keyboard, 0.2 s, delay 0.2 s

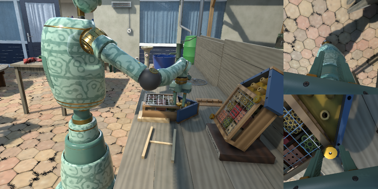R 213 403 977, 0 100 -1, 89 0 -46, 38. L -235 352 1537, 0 100 -1, 88 -1 -47, 29. Base. Camera 514, 0 34 94, 100 -1 0

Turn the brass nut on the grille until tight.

R> s1 q23
